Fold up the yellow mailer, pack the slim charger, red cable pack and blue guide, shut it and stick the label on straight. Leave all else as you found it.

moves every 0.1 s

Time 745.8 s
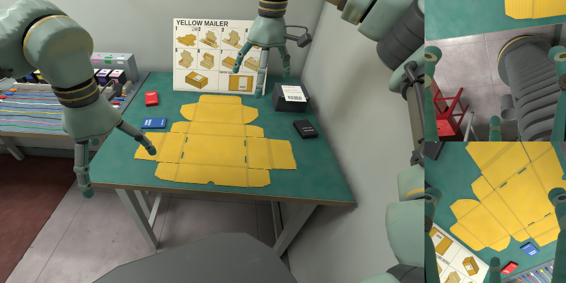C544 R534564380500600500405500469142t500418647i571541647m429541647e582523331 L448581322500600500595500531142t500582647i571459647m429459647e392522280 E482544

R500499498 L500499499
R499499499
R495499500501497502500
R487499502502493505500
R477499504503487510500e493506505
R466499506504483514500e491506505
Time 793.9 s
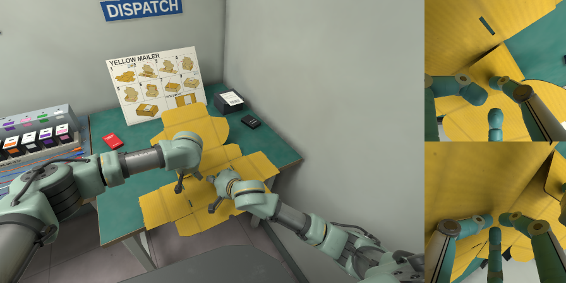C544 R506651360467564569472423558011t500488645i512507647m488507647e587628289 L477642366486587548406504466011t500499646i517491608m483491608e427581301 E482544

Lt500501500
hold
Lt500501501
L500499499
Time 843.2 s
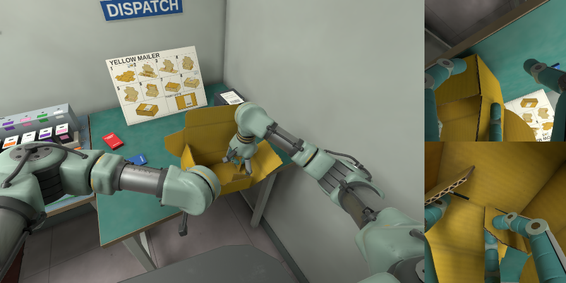C544 R527645374498599515472485595041t500429647i507500641m493497641e582601321 L480635334477584549411501455084t500550647i544475647m458475646e426570303 E482544

Ri490498495 Lm503486499
R500503498
hold
Lm502486499
L502498500499498500500m501486500
L500498501499494500500
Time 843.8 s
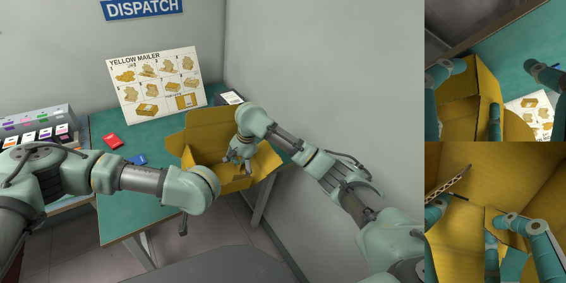C544 R527645374498599515473485595041t500429647i507500641m493497641e582601321 L480635334476584548411501455083t500550647i544475647m459474646e426570303 E482544

L498497502499490500500m500486500
L497497503499488500500m500488499
L496496503499487500500m499489499
L496497503499487500500m499491499
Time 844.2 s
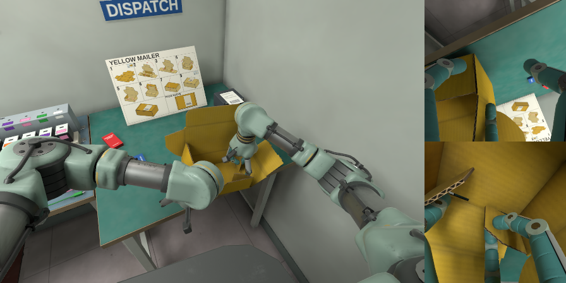C544 R527645374498599515473485595041t500429647i507501641m493497641e581601321 L479634335471585545417501444085t500550647i544475647m461467646e429567304 E482544

L496497501499490500500m498494499
Lm498497500
L498498499m498500500
Lm498503500
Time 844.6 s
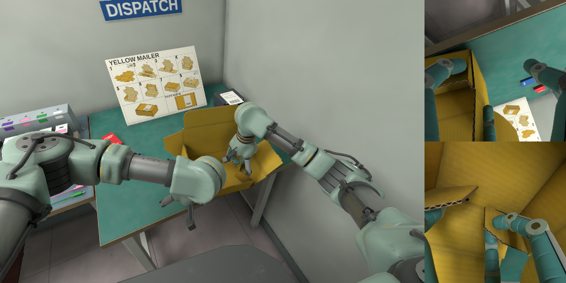C544 R527645374498599515473485595041t500429647i507501641m493497641e581601321 L478634335467585541422500438088t500550647i544475647m459462646e430565305 E482544

Lm499507500
Li498500500m499509500
Lm499509500e499505499
L500497502502504501500i497500500
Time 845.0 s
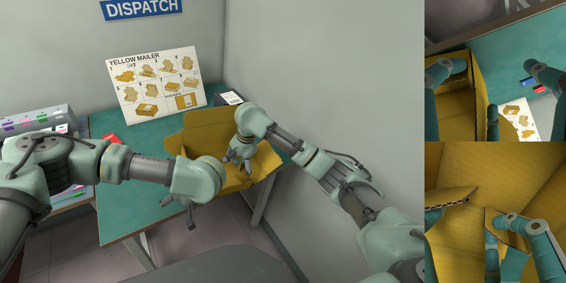C544 R527645374498599515473485595041t500429647i507501641m493497641e581601321 L478634335467585541422500437086t500550647i545475647m457472646e430565305 E482544

L500496504504509502500
L501495507506513504500
L501496508507515504500
L503497508506516503500
